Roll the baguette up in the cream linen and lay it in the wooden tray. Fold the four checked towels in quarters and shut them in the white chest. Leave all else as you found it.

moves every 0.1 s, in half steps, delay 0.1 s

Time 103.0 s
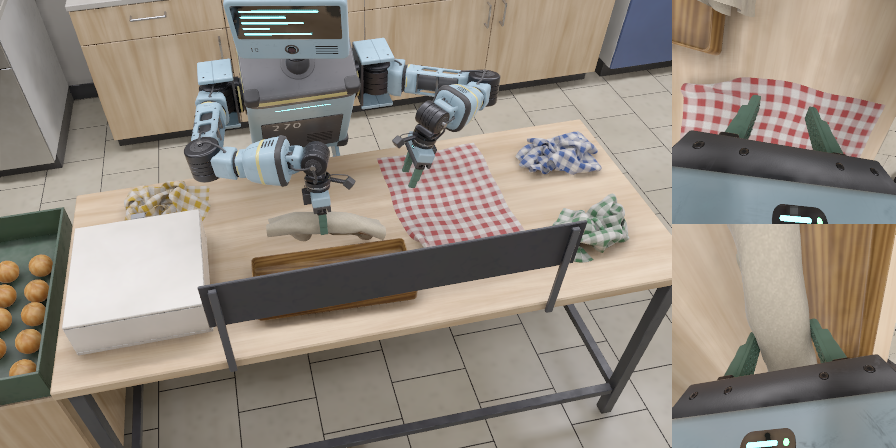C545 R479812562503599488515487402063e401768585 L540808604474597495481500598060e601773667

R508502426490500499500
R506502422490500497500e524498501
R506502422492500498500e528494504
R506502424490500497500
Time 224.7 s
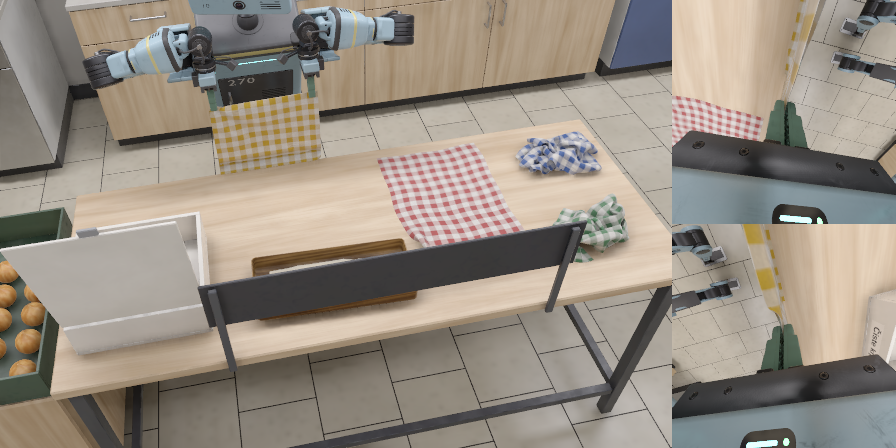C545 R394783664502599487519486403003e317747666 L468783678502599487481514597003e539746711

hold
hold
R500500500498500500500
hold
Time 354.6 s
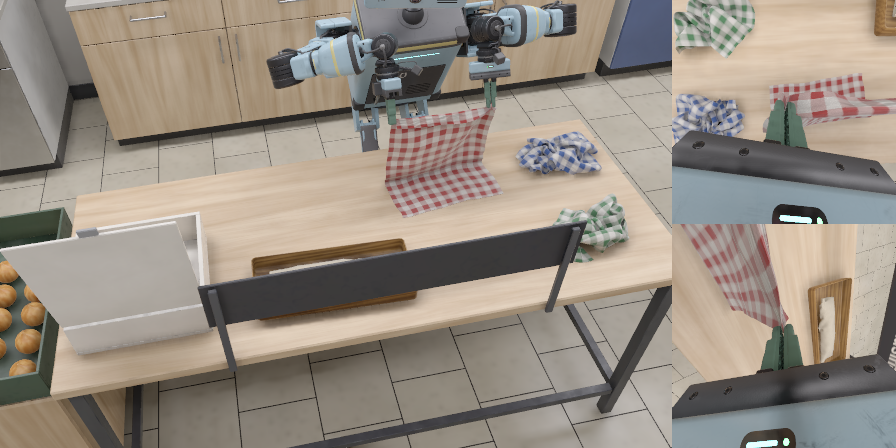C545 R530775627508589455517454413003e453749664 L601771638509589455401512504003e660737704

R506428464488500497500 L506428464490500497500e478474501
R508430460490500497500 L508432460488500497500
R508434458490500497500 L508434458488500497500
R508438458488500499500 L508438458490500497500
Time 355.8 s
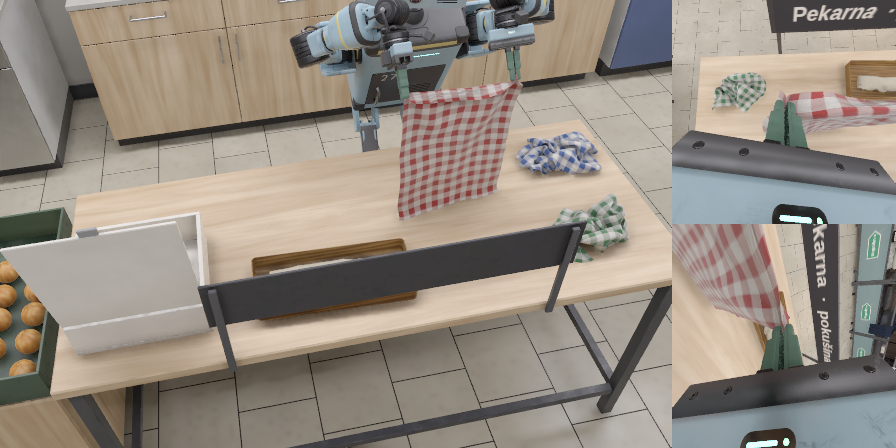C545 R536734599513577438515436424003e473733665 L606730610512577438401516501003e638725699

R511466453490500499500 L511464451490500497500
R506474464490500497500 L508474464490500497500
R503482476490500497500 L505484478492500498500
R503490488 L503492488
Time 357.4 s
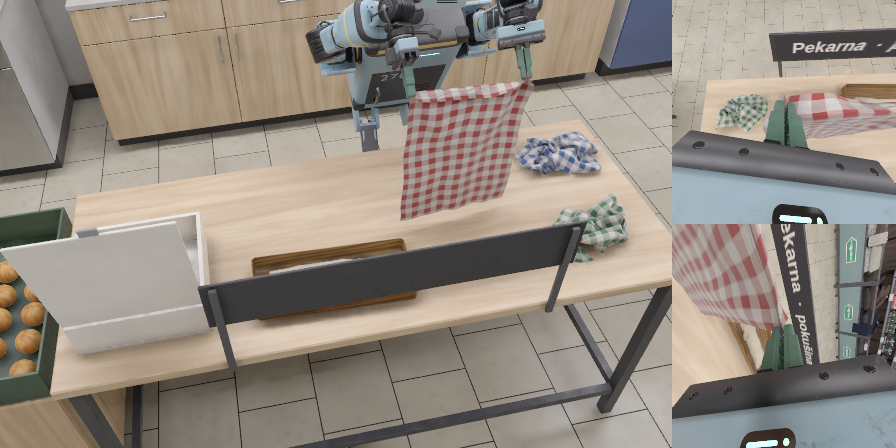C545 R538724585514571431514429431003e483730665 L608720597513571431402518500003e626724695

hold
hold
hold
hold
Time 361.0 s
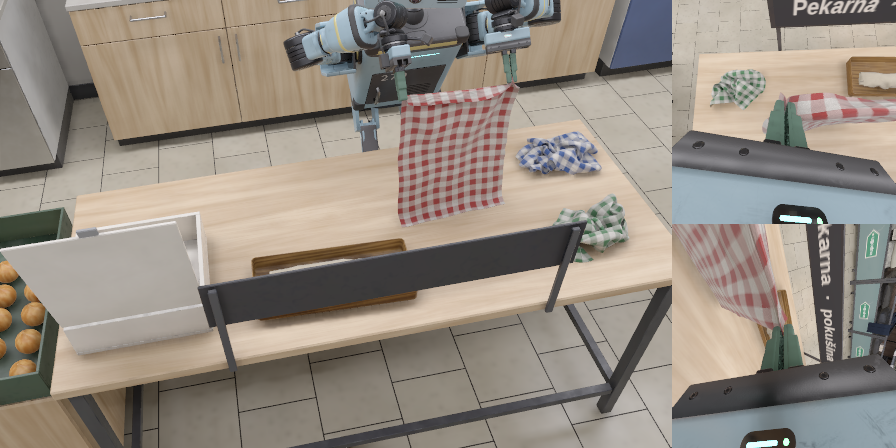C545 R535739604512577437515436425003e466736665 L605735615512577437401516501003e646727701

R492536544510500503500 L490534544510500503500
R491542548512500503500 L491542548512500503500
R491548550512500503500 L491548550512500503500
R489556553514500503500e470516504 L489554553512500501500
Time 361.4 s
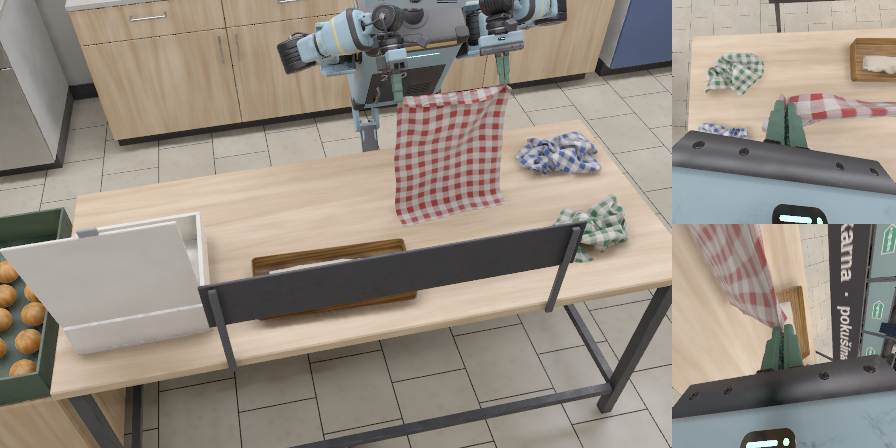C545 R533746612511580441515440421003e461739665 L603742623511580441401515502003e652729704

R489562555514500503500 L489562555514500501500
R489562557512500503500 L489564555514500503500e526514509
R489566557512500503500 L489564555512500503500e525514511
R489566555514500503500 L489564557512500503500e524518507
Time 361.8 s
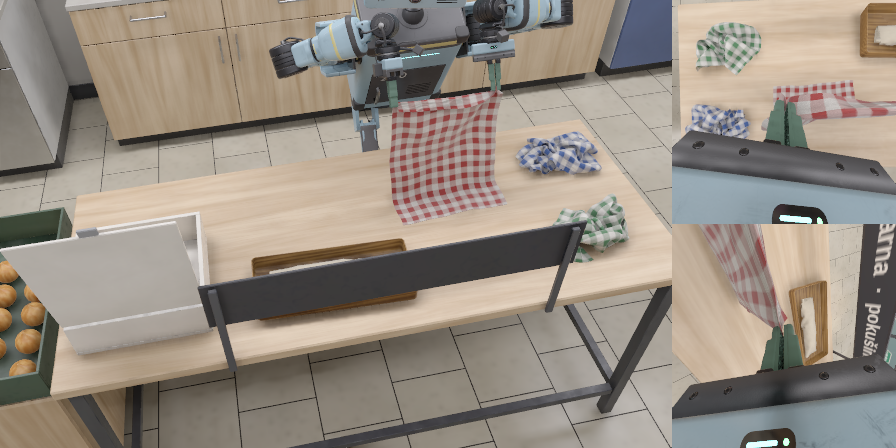C545 R530760625510586449516448416003e454743666 L601756637510586450401513503003e658732705

R489564553514500503500 L487564555514500503500e520520503
R491560552514500503500 L489560551514500503500e518518503
R491558550514500503500 L489558551514500503500e514518501
R491556550516500503500 L491556550516500503500e514518501
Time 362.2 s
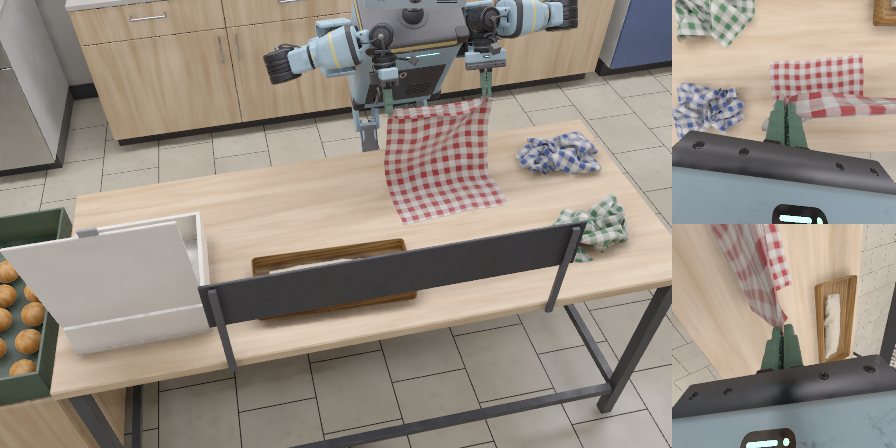C545 R528773637508590457517457412003e450748666 L598769649508590458401511504003e662736707

R492554546516500503500 L489554547516500503500
R492552544516500503500 L489552547516500503500
R490552544516500503500 L491554548516500503500
R492550544516500503500 L492552546516502503500
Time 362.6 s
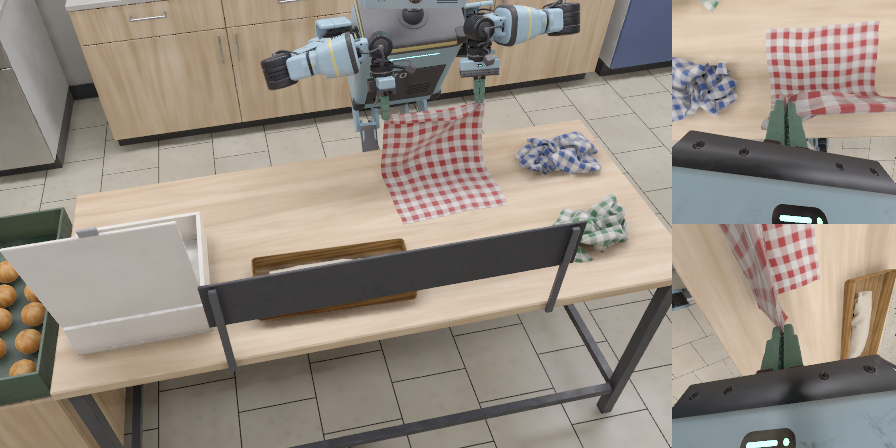C545 R527784646506594466518466408003e447753666 L596780658507594466401509505003e664740706

R492550544516500503500 L492552546516502503500
R492550544516500503500 L492550544516500503500
R492548542516500503500e494516500 L490550544516500503500e506516496
R492546540516500503500e494514500 L490548544516500503500e504514496
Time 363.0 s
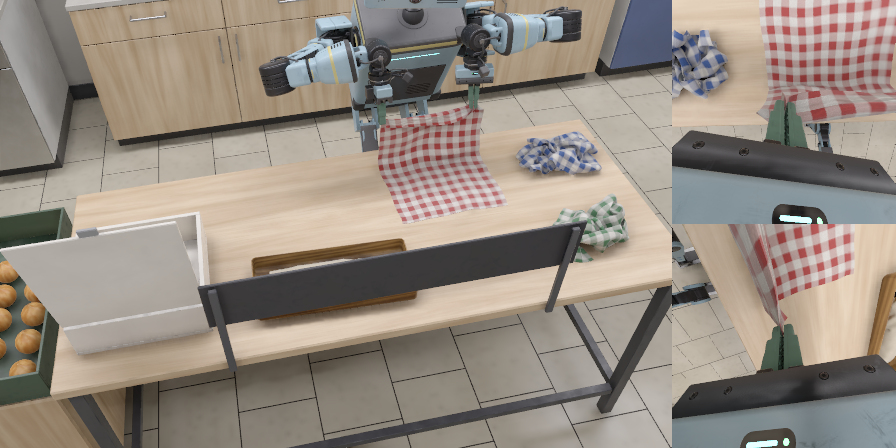C545 R524796657504598479518478404003e445758666 L595793669505598479400506506003e666745705

R492544540516500503500 L492546544516500503500
R492544540516500503500 L492546544516500505500
R492546542516500503500 L492548546514500505500
R492546544516500503500 L489548549514500503500
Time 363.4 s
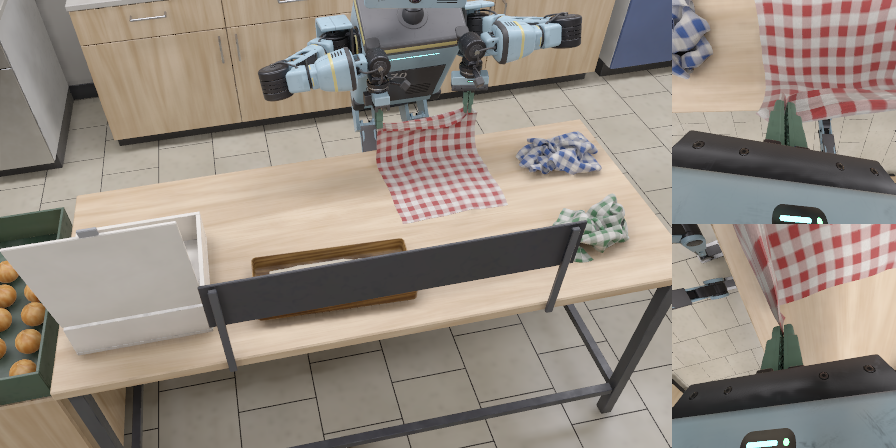C545 R522806665502599490519490402003e444762666 L592803679502600491400503507003e667749704

R492546546516500503500 L489550551516500503500
R491548548516500503500 L489550551516500503500
R491546548516500503500 L489550551516500503500
R492542544516500503500 L489546549516500503500e501526490
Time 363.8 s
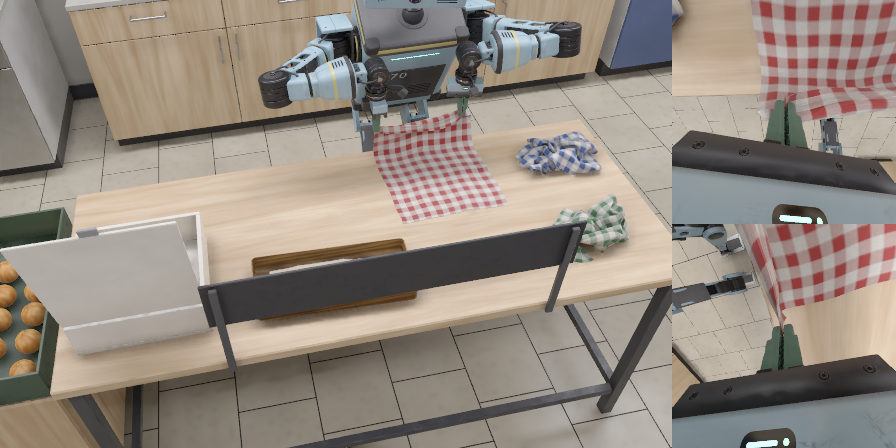C545 R521815674500600500519500402003e444768665 L591813689500600500400500507003e667755702

R492538540516500503500 L492542546516500505500e498524494
R494532534516500503500 L492534540516500505500e504522496
R495522526516500503500e502514500 L494524530516500503500
R497514518514500503500e502506500 L497516520514502503500
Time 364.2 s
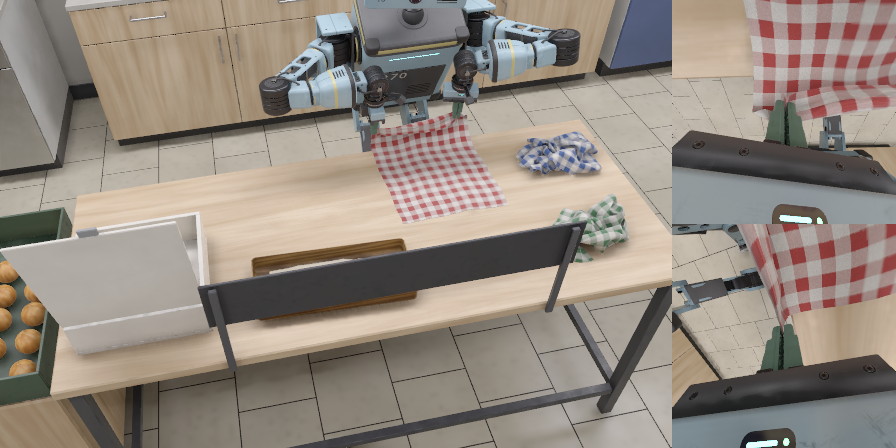C545 R519825684498599514519514403003e443773665 L588823700497599513400497506003e667760700

R498506508510500503500 L498508508510502503500
L500502502504500502500
R500500500500500500500 L500500500
hold
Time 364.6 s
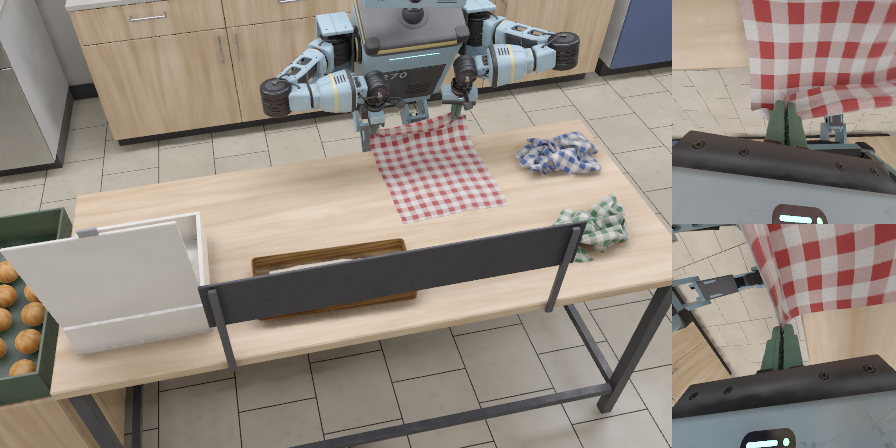C545 R518827687496598521518521404003e443774665 L588826703496598521400495507003e667763700

R500500500
hold
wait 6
L500500500500500500514
hold
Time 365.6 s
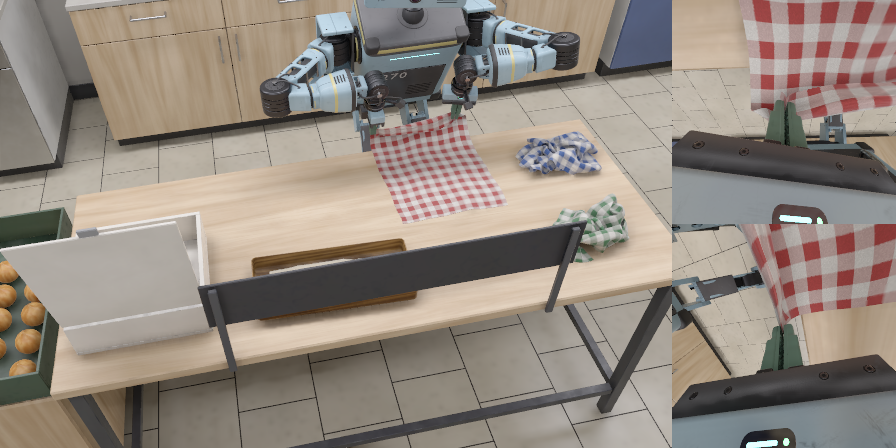C545 R518827687496598520518521404003e443774665 L588826703496598520400495506003e667762700

L500502502
hold
L500500500500500500516
L500502500
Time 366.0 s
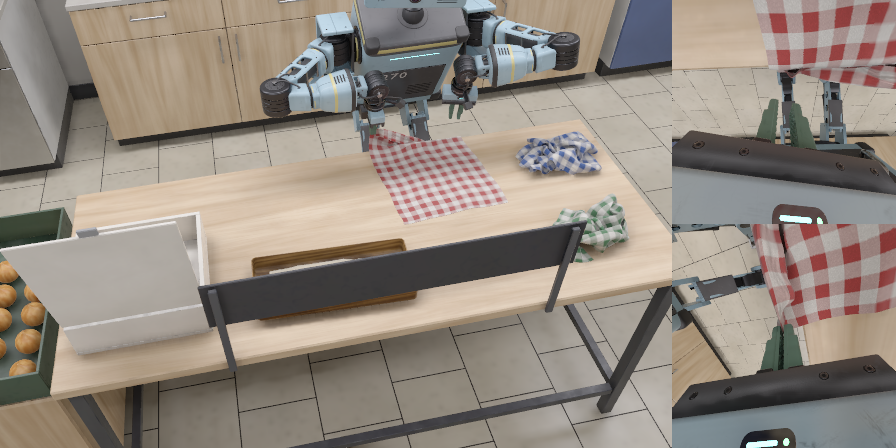C545 R518827687496598520518521404003e443774665 L588826703496598520400495506024e667763700

L500502502500500500517
L500502502
L500502502
hold
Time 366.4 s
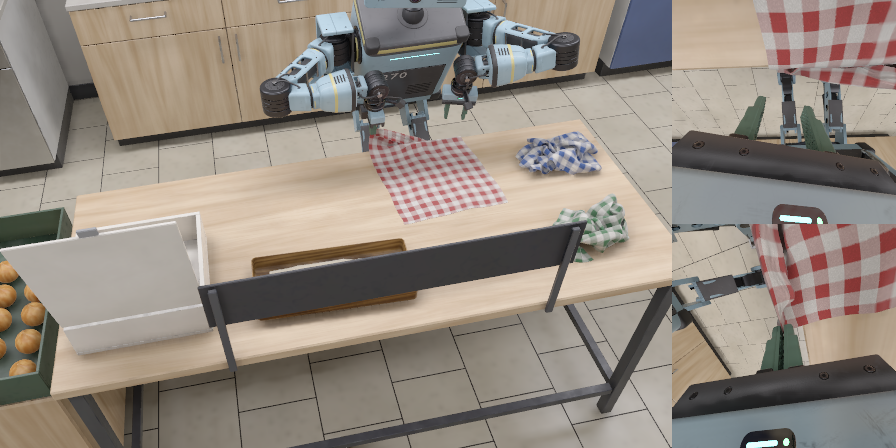C545 R518827687496598520518521404003e443774665 L588826703496598520400495506048e667763700

L500500498500504500500
L502498494496518502500
L505496490494528504500
L509492484494532504500
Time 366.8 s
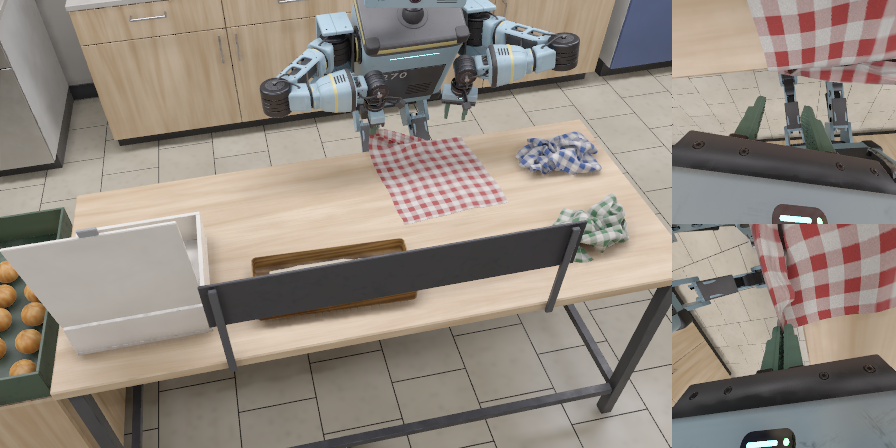C545 R518827687496598520518521404003e443774665 L588826702497598519401494515048e667763699

L513490477494532504500
L516490471492532504500
L518490469492532504500
L518490469494532504500
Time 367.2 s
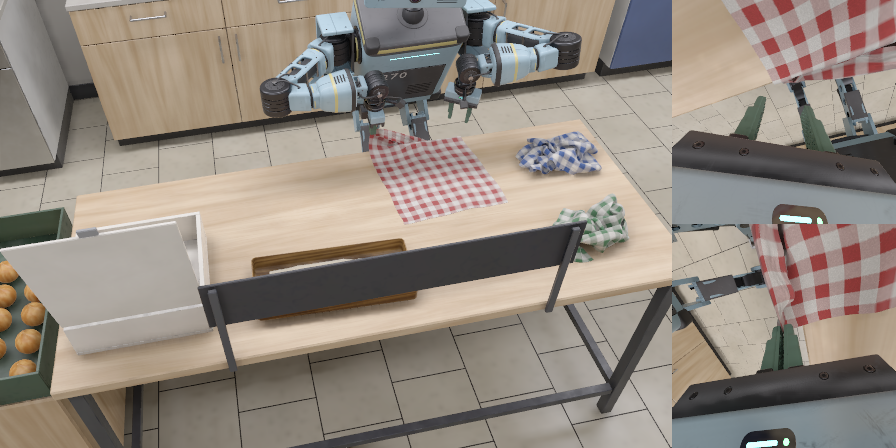C545 R518827687496598520518521404003e443774665 L591824697498599514408493539048e669763701

L516490469494532504500
L514494469492530504500
L514498469492530502500
L514504469494532502500
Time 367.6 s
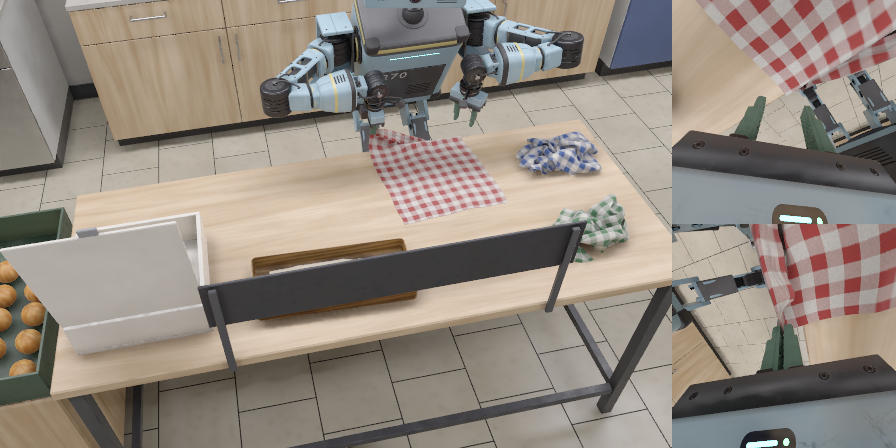C545 R518827687496598520518521404003e443774665 L594822690498600509420493560048e671764703

L512510469496532502500e502500502
L512518467496530500500e502504500
L512522465496530500500
L512528463496530500500
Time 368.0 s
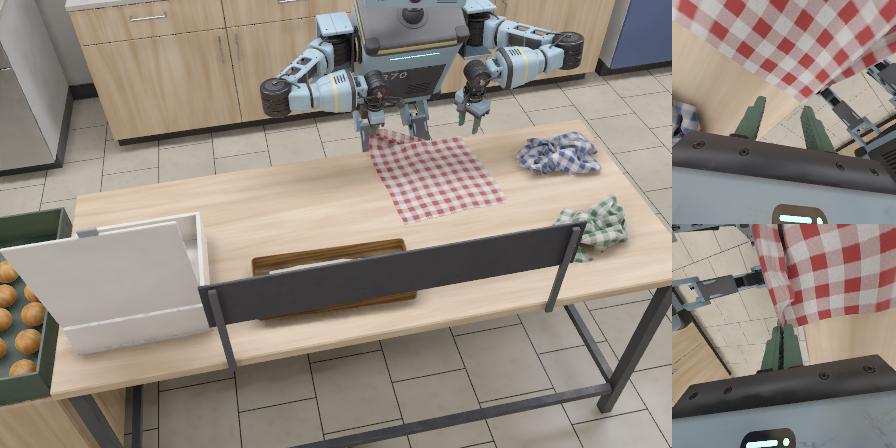C545 R518827687496598520518521404003e443774665 L597824684499600507434495575048e672765704

L512532463496530500500
L512532467496530502500
L510530468496530502500
L510526472496530500500
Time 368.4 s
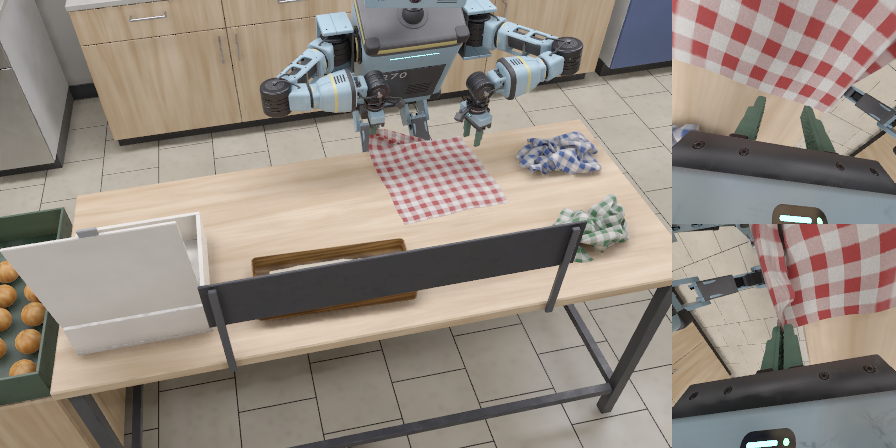C545 R518827687496598520518521404003e443774665 L599831676500600504453496588048e672769703

L507522478496532500500
L505516484496530502500
L503510490496526502500
hold
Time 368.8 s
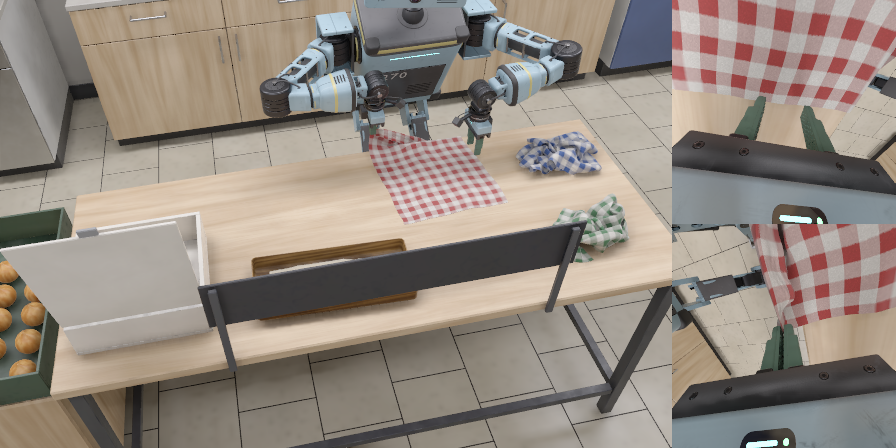C545 R518827687496598520518521404003e443774665 L601836671500600501475499597048e672772703

hold
L500500500
hold
L498502500
L492510502
L486520503e491502489
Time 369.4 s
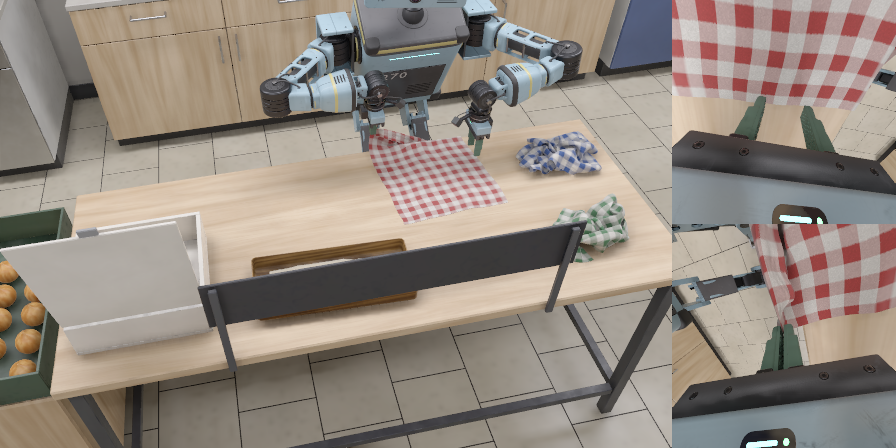C545 R518827687496598520518521404003e443774665 L601836671500600500481500598048e672773703

L486526505
L488526503
L494524502
R500500500500500500513 L498516500
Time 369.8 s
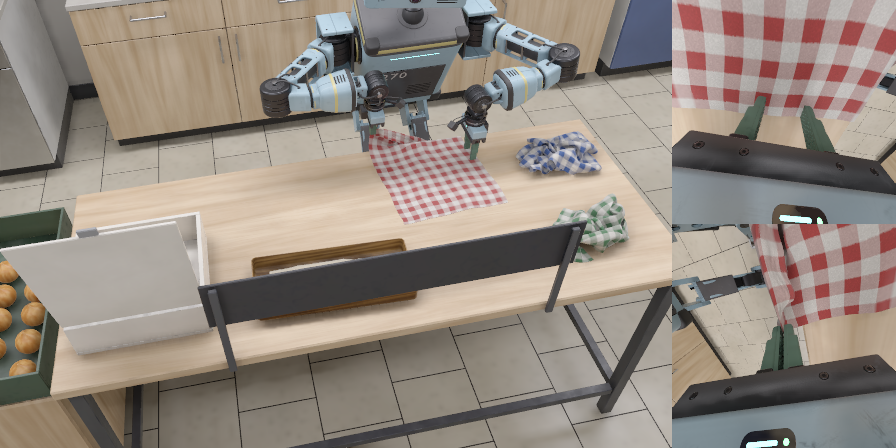C545 R518827687496598520518521404003e443774665 L598842672500600500481500598048e670774701

L500508500
R500502500
hold
R500500500500500500516
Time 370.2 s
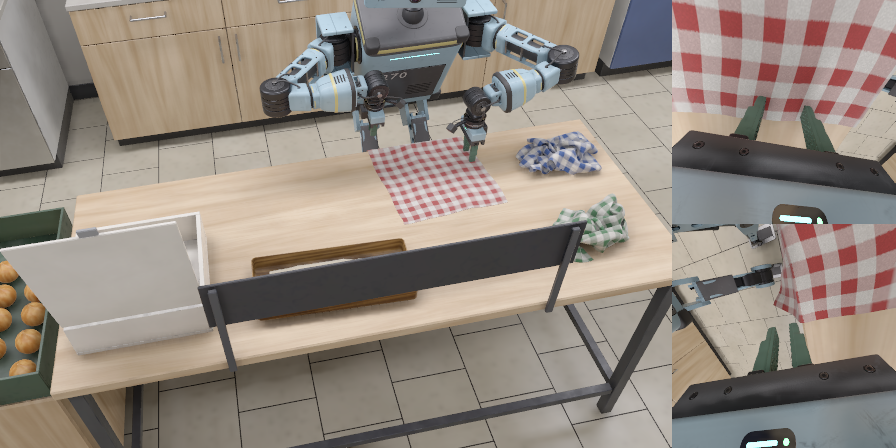C545 R518827687496598520518521404016e443775665 L598843671500600500481500598048e669775700

R500500502
hold
hold
R500500500500500500516
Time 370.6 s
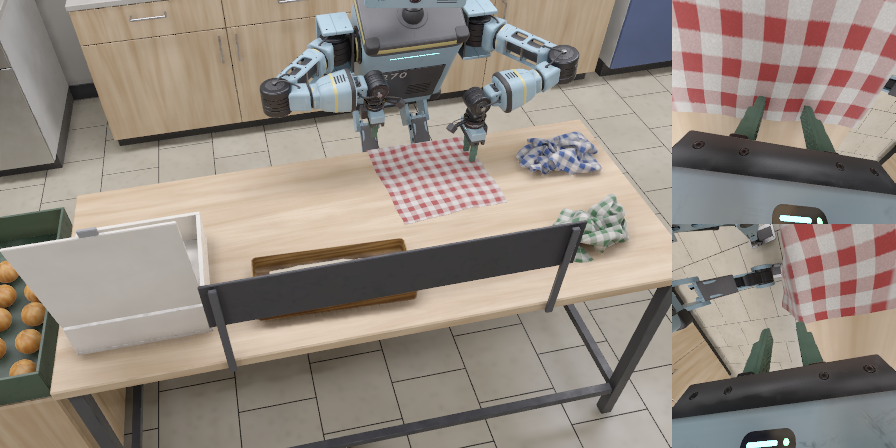C545 R518827687496598520518521404032e443775665 L598843671500600500481500598048e669775700

hold
hold
R500502500
R502498494498500500500
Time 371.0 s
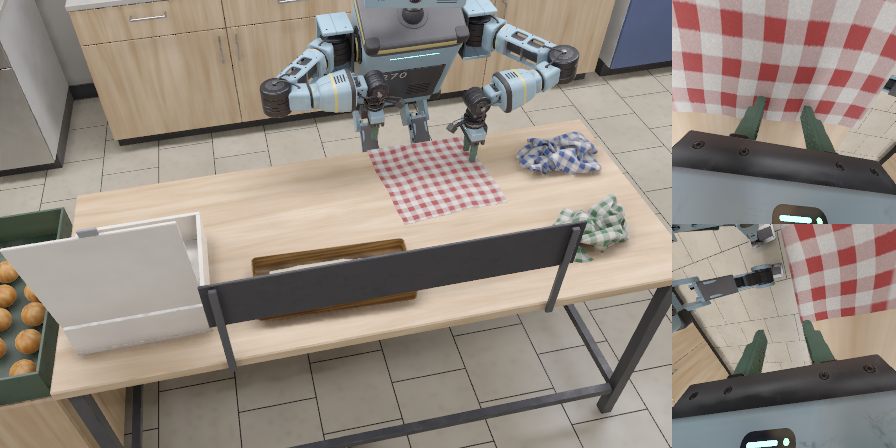C545 R518827687496598520518521404048e443775665 L598843671500600500481500598048e669775700

R507490476492500500500
R514484457486500497500
R519482443484500497500
R519488437486500497500
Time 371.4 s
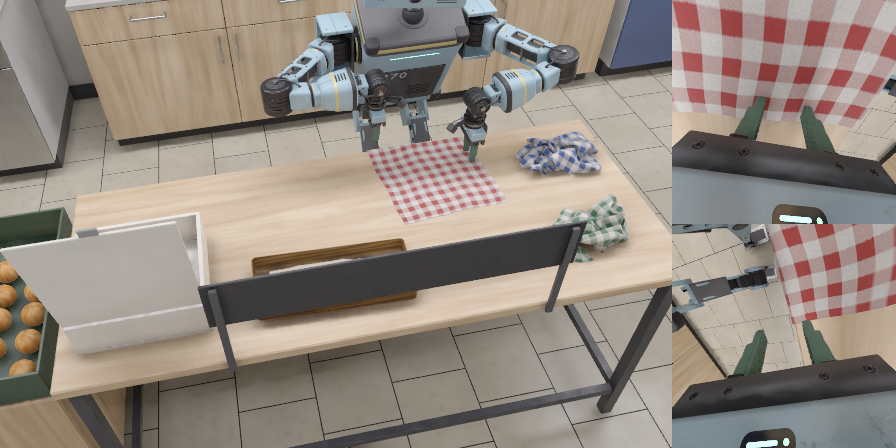C545 R519826684497599516519517403048e444773664 L598843671500600500481500598048e669775700

R517502439490500497500
R517518443492500498500e508502494
R515530443492500498500
R515538443492500500500
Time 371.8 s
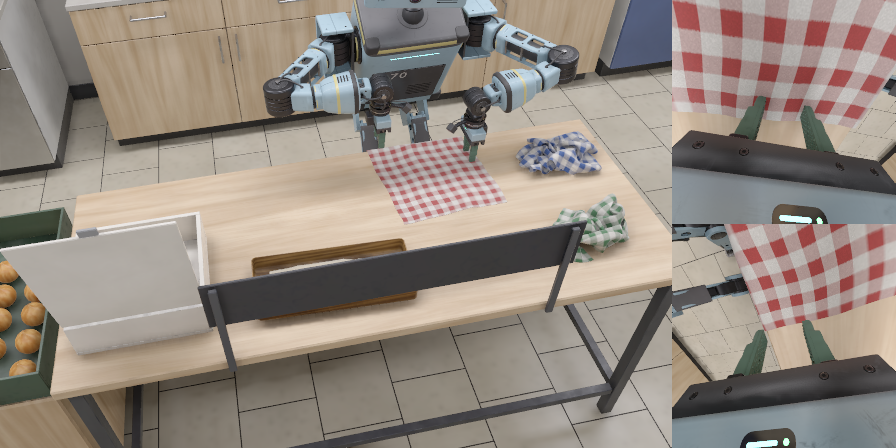C545 R524826669499600507519507402048e447773663 L598843671500600500481500598048e669775700

R515540449494500500500
R512538457494500498500
R508528468494500498500
R505518480494500500500
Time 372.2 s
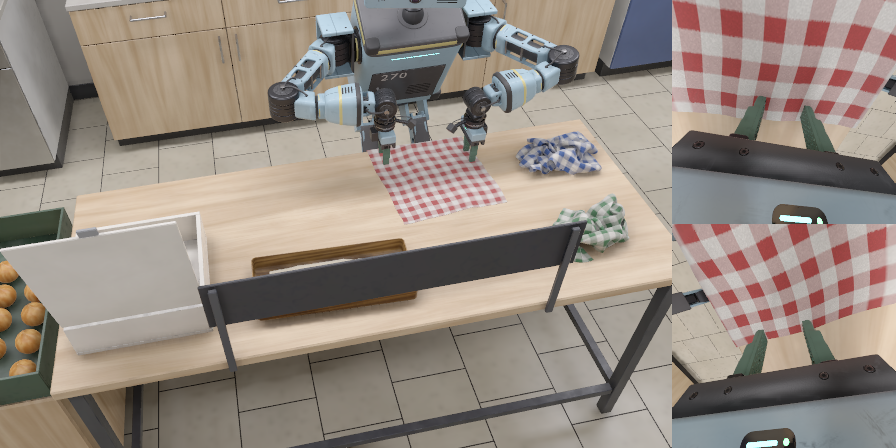C545 R527834658500600502519502402048e449777662 L598843671500600500481500598048e669775700

R502508492
R500502498
hold
hold
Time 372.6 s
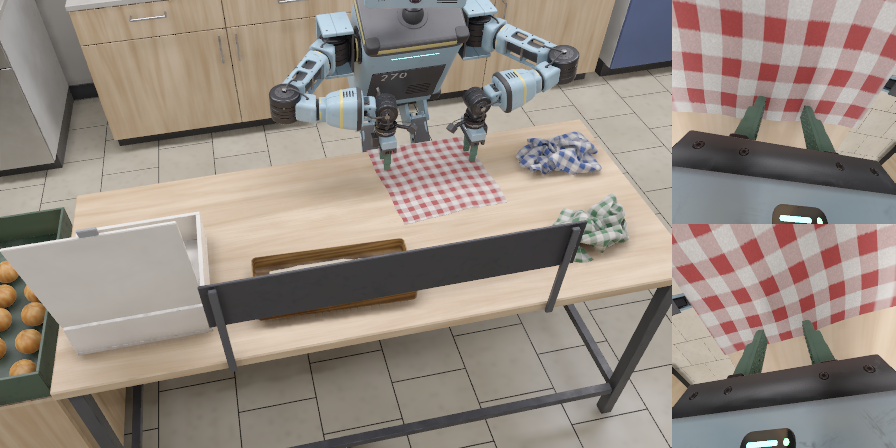C545 R528836656500600500519500402048e450778661 L598843671500600500481500598048e669775700

hold
hold
hold
hold
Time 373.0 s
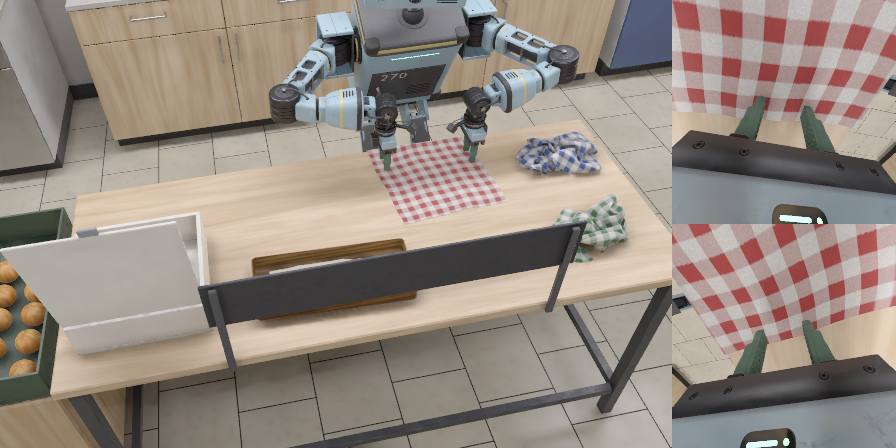C545 R528836656500600500519500402048e450778661 L598843671500600500481500598048e669775700

hold
hold
hold
hold
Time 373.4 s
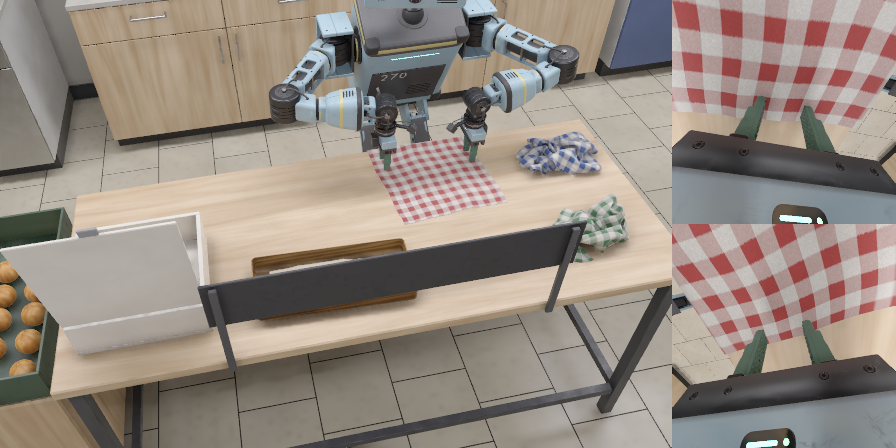C545 R528836656500600500519500402048e450778661 L598843671500600500481500598048e669775700

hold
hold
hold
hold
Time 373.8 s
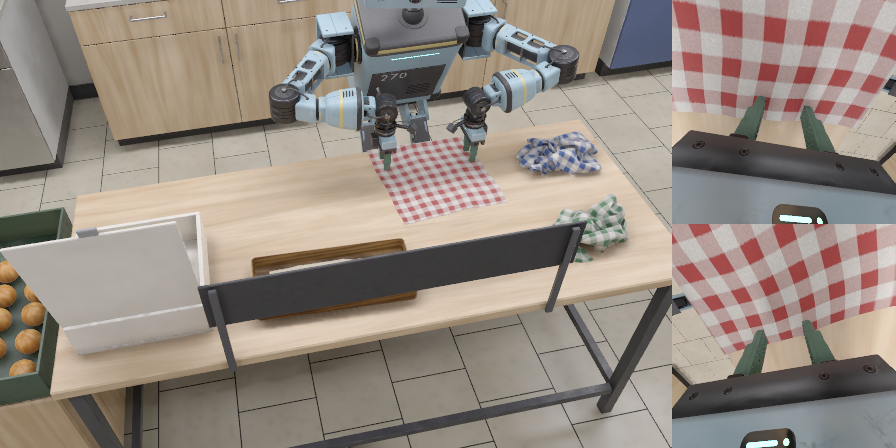C545 R528836656500600500519500402048e450778661 L598843671500600500481500598048e669775700

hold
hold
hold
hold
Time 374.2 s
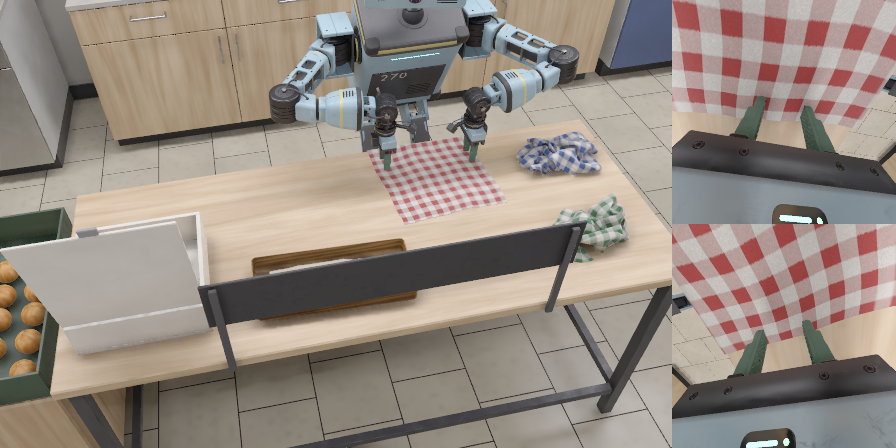C545 R528836656500600500519500402048e450778661 L598843671500600500481500598048e669775700

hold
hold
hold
R496510494
R495518490
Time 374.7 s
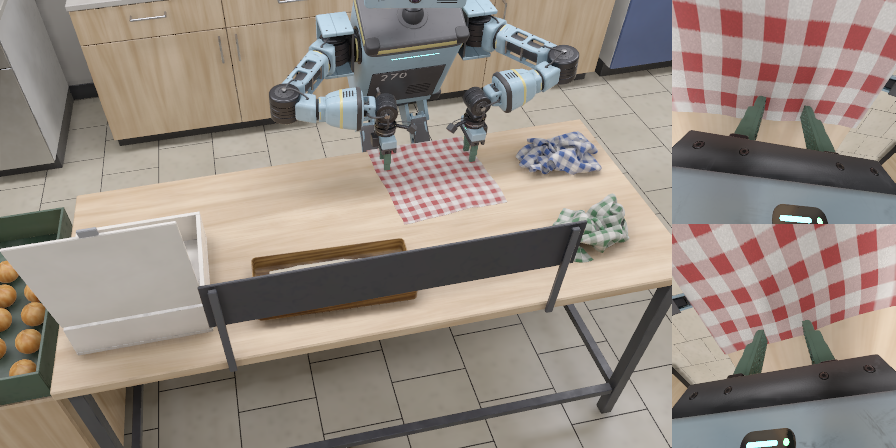C545 R528836656500600500519500402048e450778661 L598843671500600500481500598048e669775700

R493524488
R493528488
R496526492
R500520498
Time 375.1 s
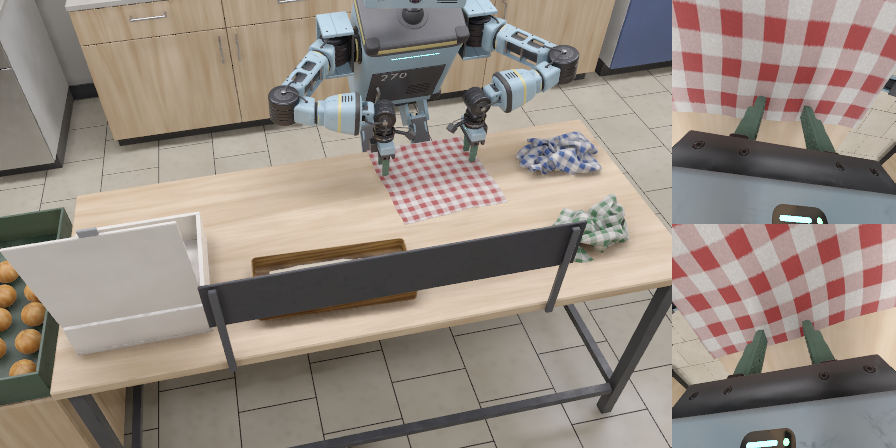C545 R526841653500600500519500402048e449780662 L598843671500600500481500598048e669775700

R500512500
hold
hold
R500504500500500500490 L500506500500500500490
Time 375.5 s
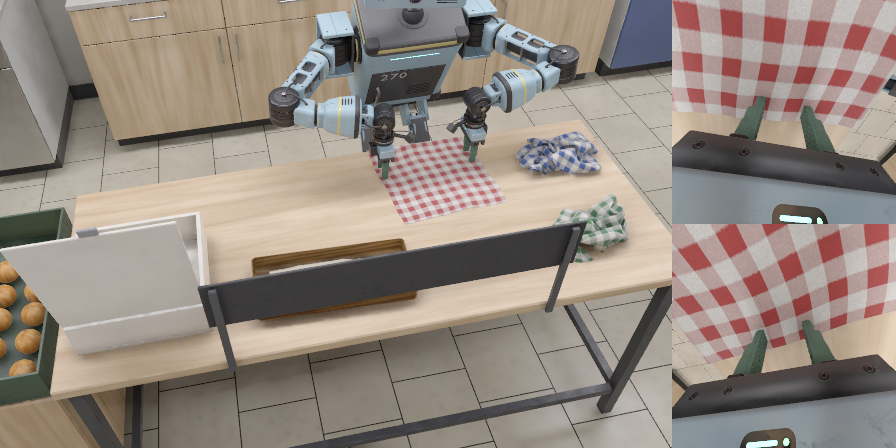C545 R526843653500600500519500402048e449782662 L598843671500600500481500598048e669775700

R498504500500500500490 L502506500500500500490
R498504500500500500490 L502506502502500500490
R496504500502500500490 L504506502502500500490
R496506500502500500490 L504506500500500500490
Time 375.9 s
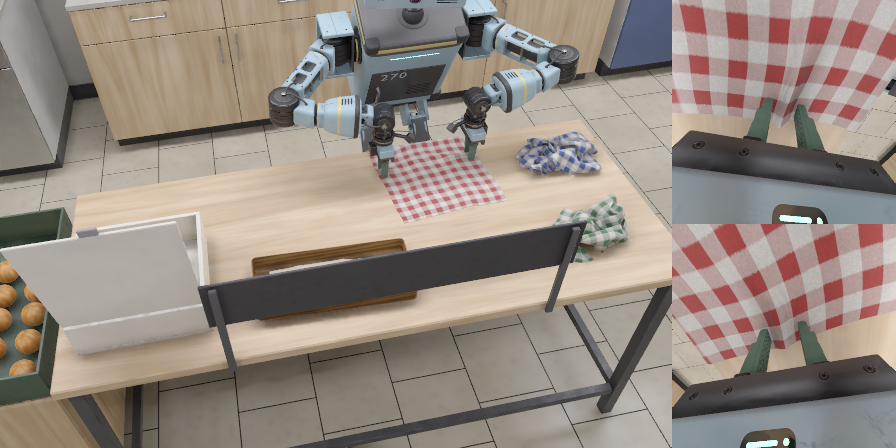C545 R526843653500600499519499402037e449782662 L598843672500600500481500598030e670775701

R496504498500500500490 L504506500500500500490
R496504498500500500490 L504506502500500500492
R496506500500500500491 L504506502502500500491
R496504500500500500491 L504506502502500500494
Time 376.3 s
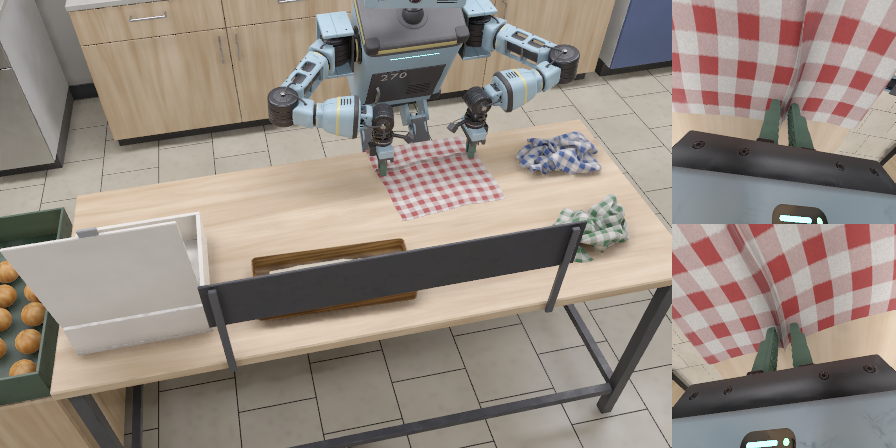C545 R525843653500600500519500402017e448782663 L598843672500600499481501598012e670775701

Re500492500
R498506500502500500495 L502506500500500498495
hold
hold
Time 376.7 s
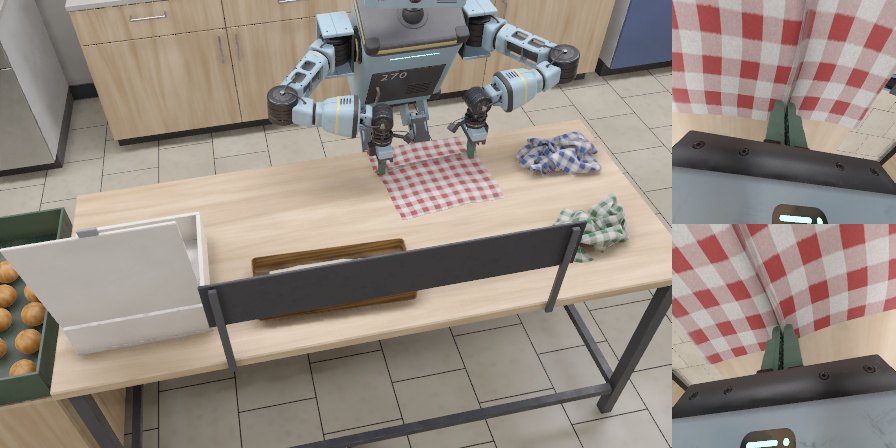C545 R525843653500600500519500402003e448780663 L599843672500600500481500598003e670775701

hold
hold
hold
hold
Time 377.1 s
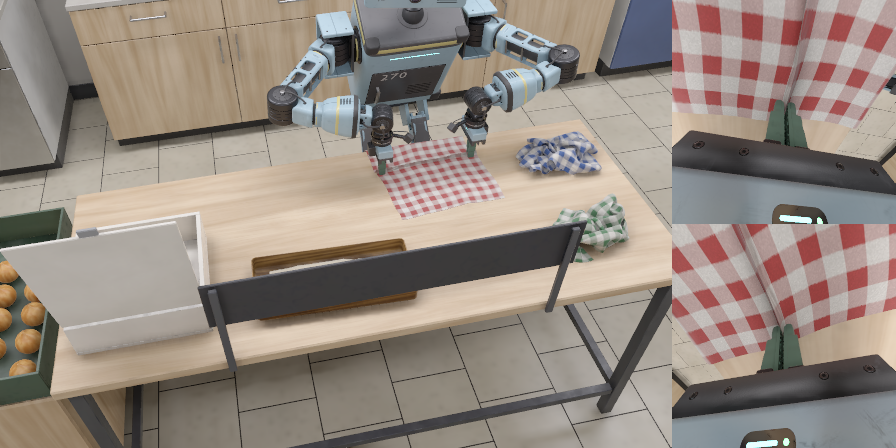C545 R525843653500600500519500402003e448781663 L599843672500600500481500598003e670775701

hold
hold
R500502500 L502502500
R500496500 L500498500
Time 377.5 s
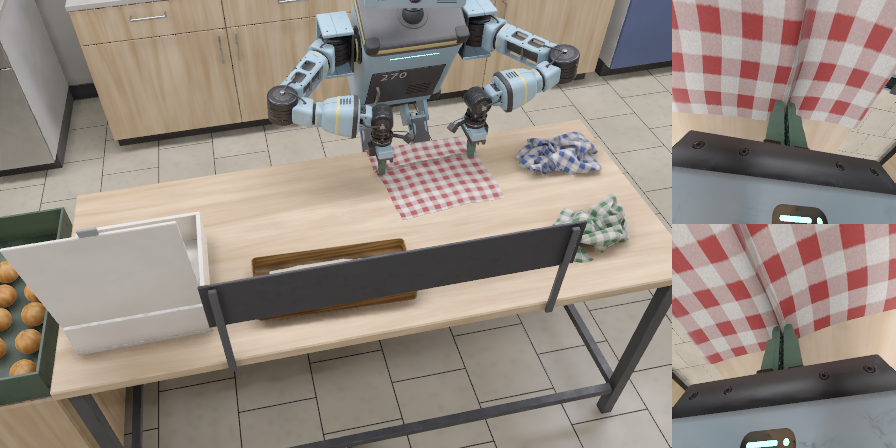C545 R525843653500600500519500402003e448781663 L599843672500600500481500598003e670775701

R502490502 L500490500
R502482502 L498482500
R502472500496500500500 L498474498498500500500
R502466498494500500500 L500466496496500500500
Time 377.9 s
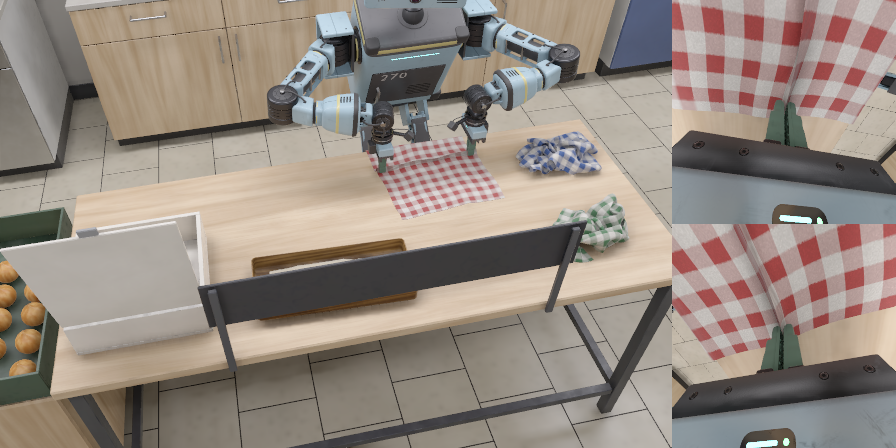C545 R525841653500600500519500402003e448780663 L598841672500600500481500598003e670774701

R502456494494500500500 L502456492494500500500
R502446492496500500500 L503448488494500500500
R503438490496500500500 L503438486494500498500e498460502
R503434488494500498500 L503432484496500498500
